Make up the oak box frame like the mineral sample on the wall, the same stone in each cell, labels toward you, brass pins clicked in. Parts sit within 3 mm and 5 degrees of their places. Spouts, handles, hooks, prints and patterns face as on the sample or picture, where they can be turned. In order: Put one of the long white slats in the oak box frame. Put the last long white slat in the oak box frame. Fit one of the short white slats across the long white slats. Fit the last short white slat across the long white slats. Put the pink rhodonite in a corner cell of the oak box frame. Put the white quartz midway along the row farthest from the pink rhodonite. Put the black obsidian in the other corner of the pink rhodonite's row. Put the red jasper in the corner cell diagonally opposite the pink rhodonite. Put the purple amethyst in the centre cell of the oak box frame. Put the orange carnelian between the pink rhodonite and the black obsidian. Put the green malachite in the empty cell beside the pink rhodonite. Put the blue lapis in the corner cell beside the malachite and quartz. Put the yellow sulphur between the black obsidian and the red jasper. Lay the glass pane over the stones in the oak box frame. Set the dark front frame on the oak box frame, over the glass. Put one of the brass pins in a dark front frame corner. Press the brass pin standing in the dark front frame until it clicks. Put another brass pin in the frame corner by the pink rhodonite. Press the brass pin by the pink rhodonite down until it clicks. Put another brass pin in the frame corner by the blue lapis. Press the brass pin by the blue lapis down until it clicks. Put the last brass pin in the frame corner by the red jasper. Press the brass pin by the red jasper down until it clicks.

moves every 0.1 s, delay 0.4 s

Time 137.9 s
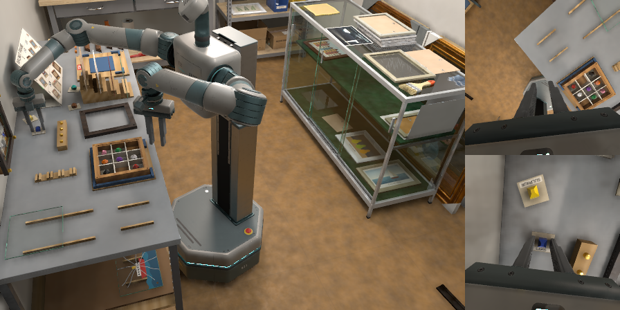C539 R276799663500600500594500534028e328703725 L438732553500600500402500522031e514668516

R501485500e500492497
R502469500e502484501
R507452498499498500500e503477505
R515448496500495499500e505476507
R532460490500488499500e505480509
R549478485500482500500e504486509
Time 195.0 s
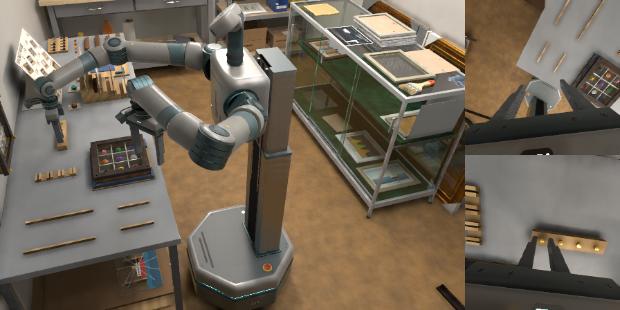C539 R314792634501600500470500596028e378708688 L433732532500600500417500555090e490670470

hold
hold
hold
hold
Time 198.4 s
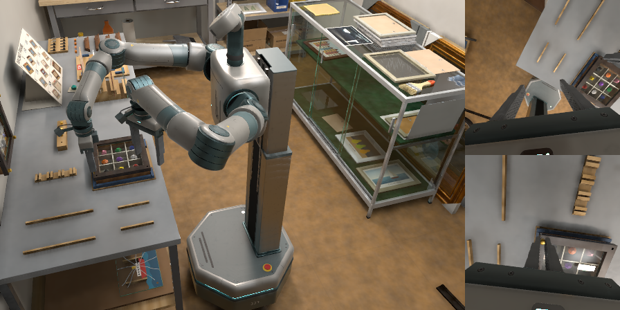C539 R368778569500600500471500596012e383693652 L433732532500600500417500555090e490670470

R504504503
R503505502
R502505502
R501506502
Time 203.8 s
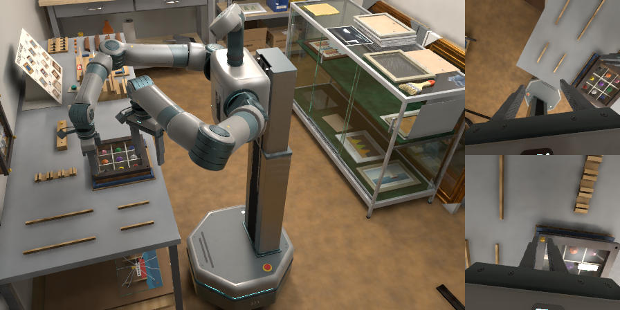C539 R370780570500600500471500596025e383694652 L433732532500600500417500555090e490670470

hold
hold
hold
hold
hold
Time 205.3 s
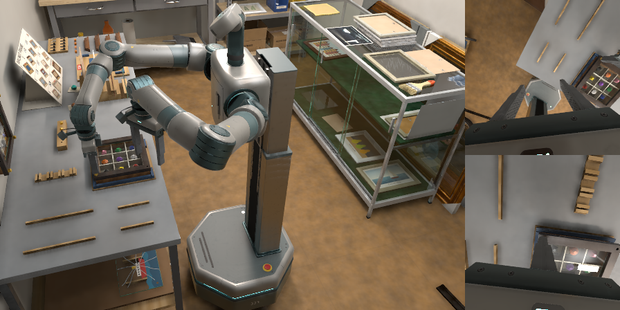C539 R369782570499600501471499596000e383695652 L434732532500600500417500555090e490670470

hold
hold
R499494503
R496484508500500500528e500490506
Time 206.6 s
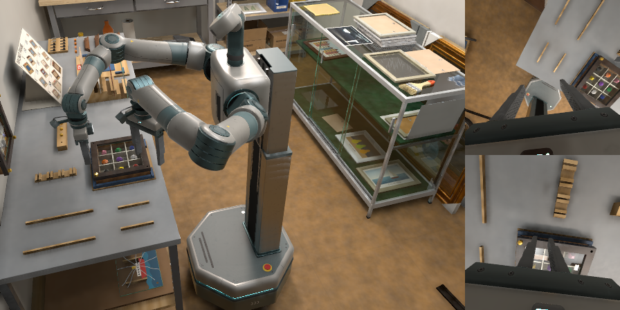C539 R357778586500600500470500595028e380693666 L433732532500600500417500555090e490670470

R461499553e500505526
R460499553e501504523
R460499553
R460500553
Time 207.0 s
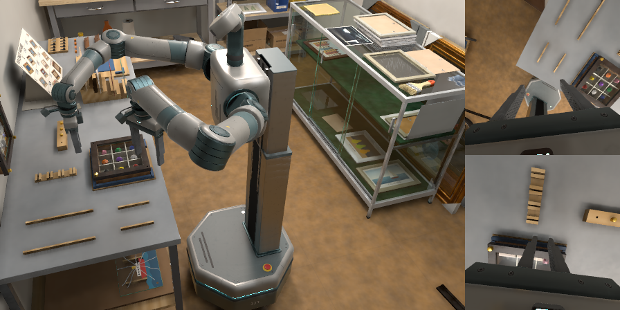C539 R343778604500600500470500595028e379695680 L433732532500600500417500555090e490670470

R461500553
R461501552
R464502549e499511503
R473509536e499510498
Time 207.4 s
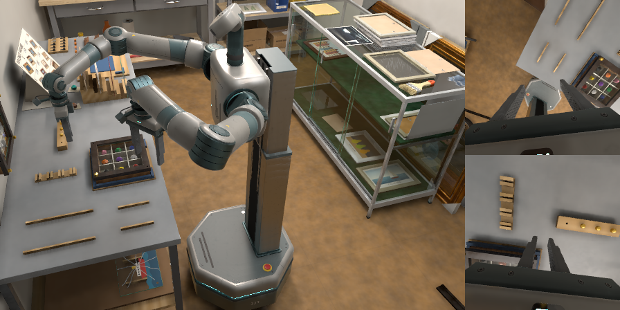C539 R328778622500600500470500595028e379696690 L433732532500600500417500555090e490670470

R485516521
R495514509
R499507503
hold
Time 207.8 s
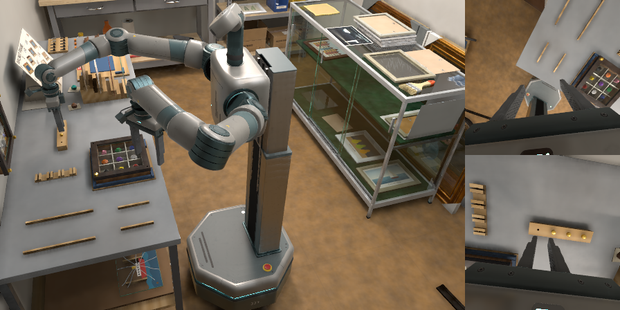C539 R314779641500600500470501595028e380700695 L433732532500600500417500555090e490670470

hold
hold
hold
hold
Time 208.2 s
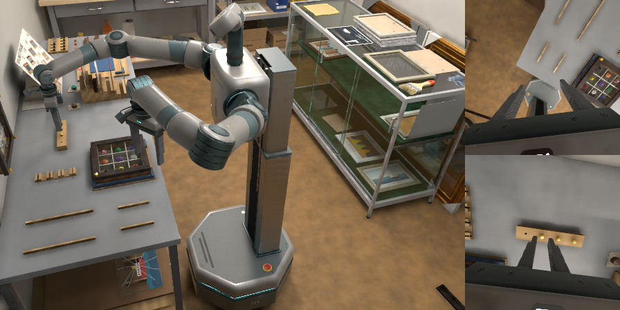C539 R310784646500600500470500595028e379703695 L433732532500600500417500555090e490670470

R502499500
hold
hold
R501498500
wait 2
R501510500
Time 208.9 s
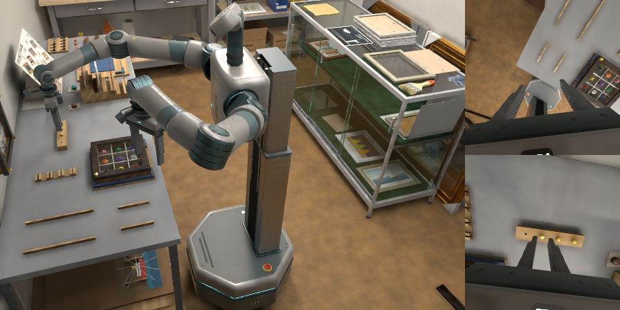C539 R310784646500600500470500596028e379703695 L433732532500600500417500555090e490670470

R501520500
R502526500
R501522500
R501514500
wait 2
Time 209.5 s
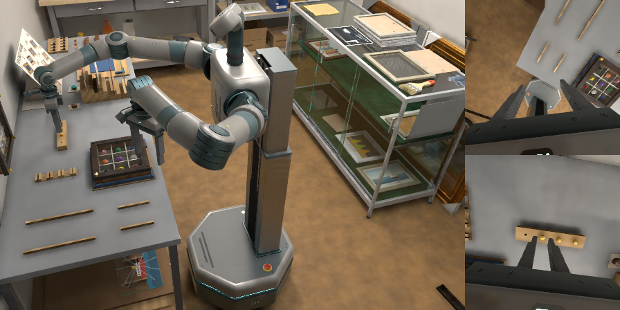C539 R310787646500600500470500596028e379705695 L433732532500600500417500555090e490670470

hold
R502499501500500500472
hold
hold
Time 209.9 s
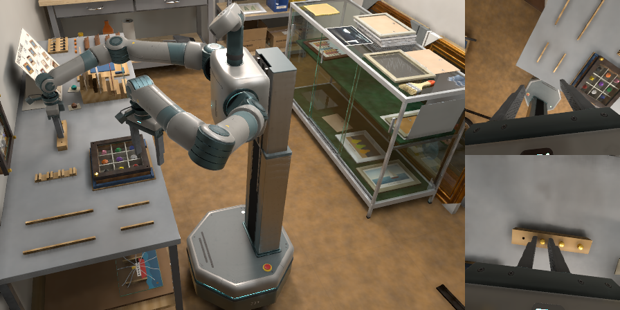C539 R310793646500600500470500596028e379708694 L433732532500600500417500555090e490670470

R501499501
hold
hold
hold
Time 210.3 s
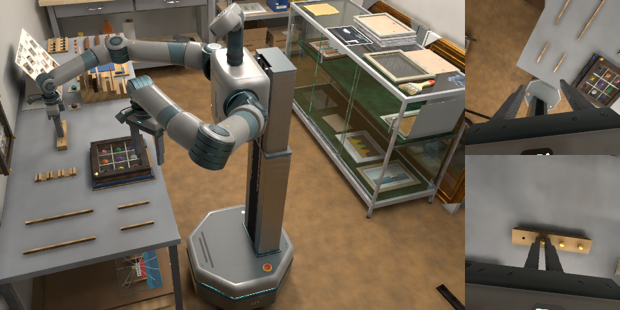C539 R310793646500600500470500596012e379708694 L433732532500600500417500555090e490670470

R501487501
R501474501
R501458500e501477497
R505451499
R519459490
R536475482
R549490474
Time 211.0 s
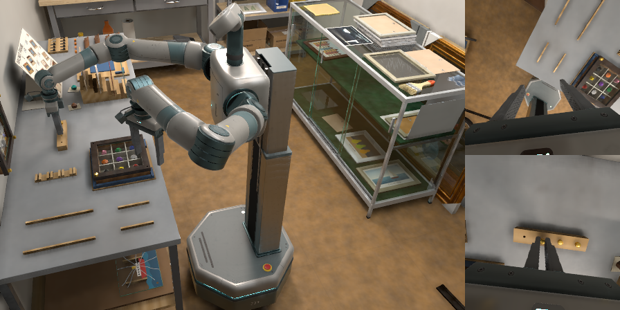C539 R310788646500600500470500596012e379707694 L433732532500600500417500555090e490670470

R555496471
R558499469e503490507
R559500468
R558500468
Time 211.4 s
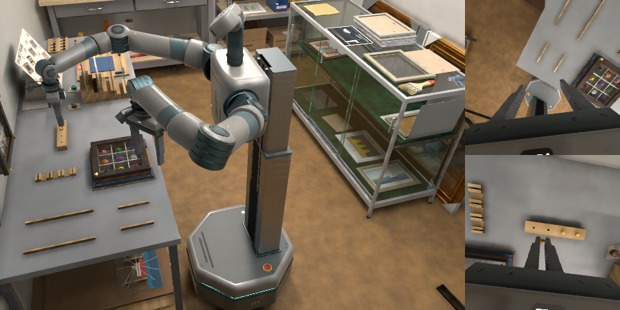C539 R317775641499600500470499596012e380697698 L433732532500600500417500555090e490670470

R555500470
R544505477
R530508484
R516508492
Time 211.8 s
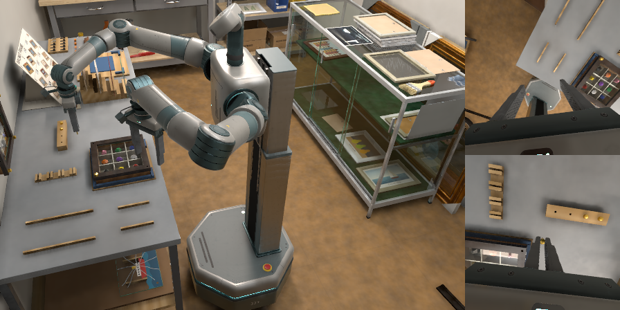C539 R337775630499600500470499596012e382693702 L433732532500600500417500555090e490670470

hold
hold
hold
hold
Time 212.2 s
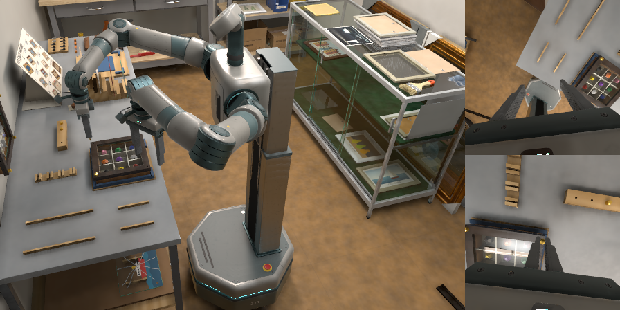C539 R351777622499600500470500595012e382692701 L433732532500600500417500555090e490670470

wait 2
R502501502
R503503502
R505504503e500499499
R504505502e500500499
R503505501
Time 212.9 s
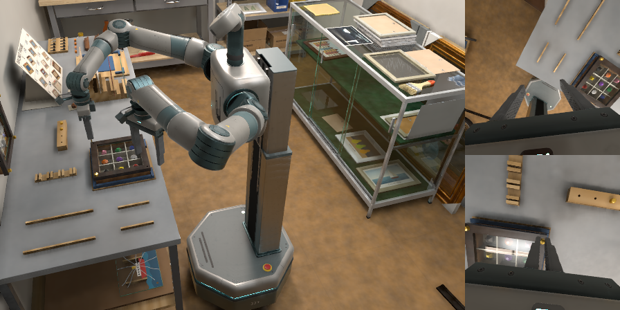C539 R352778622500600500470500596012e382692700 L433732532500600500417500555090e490670470

R501506501
R501506501
R501506501
R501506501
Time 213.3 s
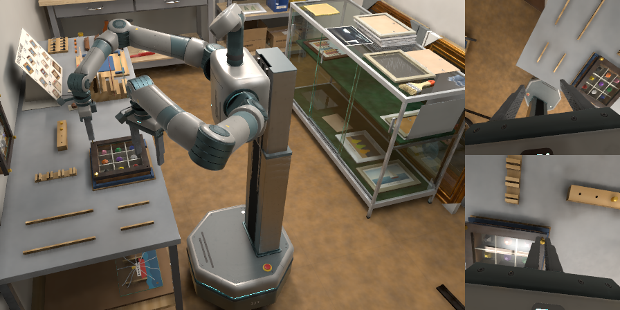C539 R353779623500600500470500595012e382692701 L433732532500600500417500555090e490670470

R501506501
R501498501
hold
hold
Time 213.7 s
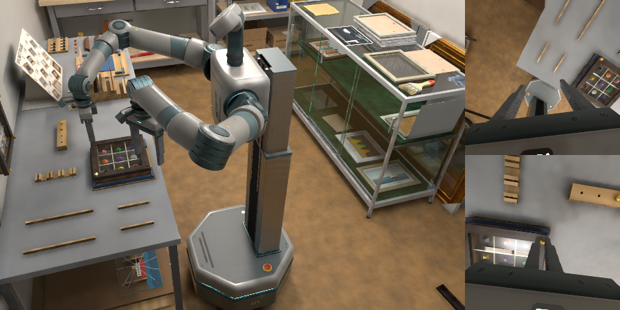C539 R353781623500600500470500595012e382694701 L433732532500600500417500555090e490670470

hold
hold
R501498501
R501501501
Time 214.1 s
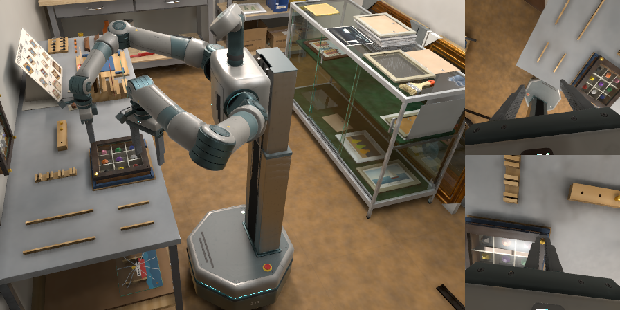C539 R353782623500600500470500595012e381694701 L433732532500600500417500555090e490670470

R501505501
R501509501
R501510501
R500510501
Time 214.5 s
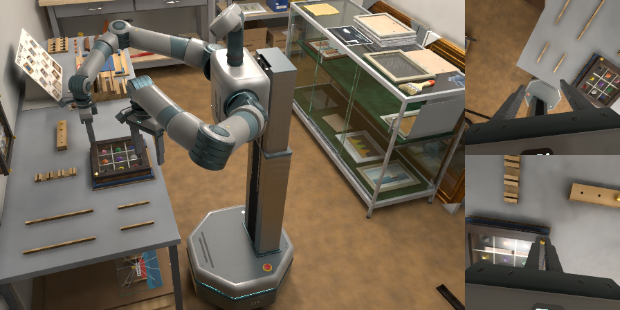C539 R353781623500600500470500596012e381694701 L433732532500600500417500555090e490670470

R500507501
hold
hold
R501502501
